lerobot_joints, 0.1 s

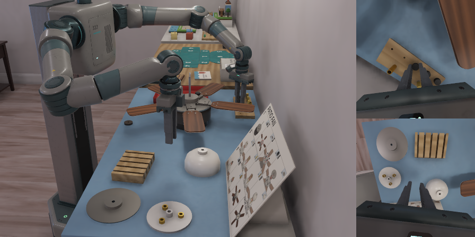R joints 68 56 -59 98 -101 104 -144, 604 -400 198, 0 0 -100, -4 100 0, 28. L joints 88 40 -115 73 -84 64 -88, 699 356 40, 0 0 -100, -87 50 0, 23. Torso joints 713. Base. Camera 994 -1384 771, -31 85 -43, 94 34 -1
{"right_j1.pos": 67.7, "right_j2.pos": 55.5, "right_j3.pos": -58.7, "right_j4.pos": 98.4, "right_j5.pos": -100.9, "right_j6.pos": 104.1, "right_j7.pos": -143.9, "right_grip.pos": 22, "left_j1.pos": 88.1, "left_j2.pos": 39.7, "left_j3.pos": -115.0, "left_j4.pos": 73.1, "left_j5.pos": -83.7, "left_j6.pos": 64.3, "left_j7.pos": -87.7, "left_grip.pos": 18, "t1.pos": 713.1, "forward.pos": 0.0, "left.pos": 0.0, "turn_left.pos": 0.0}

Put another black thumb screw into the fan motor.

{"right_j1.pos": 67.7, "right_j2.pos": 55.5, "right_j3.pos": -58.7, "right_j4.pos": 98.5, "right_j5.pos": -100.8, "right_j6.pos": 104.0, "right_j7.pos": -143.8, "right_grip.pos": 22, "left_j1.pos": 91.5, "left_j2.pos": 41.2, "left_j3.pos": -114.5, "left_j4.pos": 76.1, "left_j5.pos": -83.2, "left_j6.pos": 67.4, "left_j7.pos": -86.2, "left_grip.pos": 0, "t1.pos": 713.2, "forward.pos": 0.1, "left.pos": 0.0, "turn_left.pos": 0.0}
